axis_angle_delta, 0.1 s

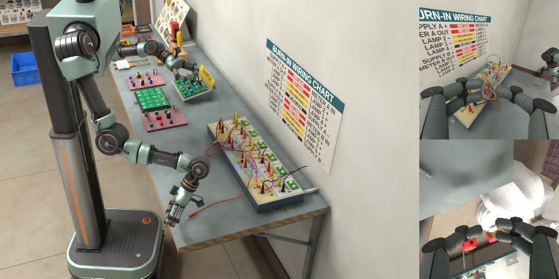R 373 -448 65, -49 -33 -81, 18 -94 28, 18, tips 0 -19 130, 12 17 131, -12 17 131. L 421 146 323, 78 -54 -32, -57 -82 0, 18, tips 0 18 129, 12 -17 130, -12 -17 130. Base. Camera 586 -1503 1197, -5 81 -59, 100 6 0

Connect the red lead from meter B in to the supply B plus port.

right position: -0.1 0.0 0.0; rotation: 0.53 -0.85 0.01 0.2; thumb: 0.0 0.0 0.0; index: 0.0 0.0 0.0; middle: 0.0 0.1 0.0
left position: -0.1 0.0 0.1; rotation: 0.71 -0.68 0.21 0.2; thumb: 0.0 0.0 0.0; index: 0.0 0.0 0.0; middle: 0.0 0.0 0.0
base: 1.6 2.9 4.7
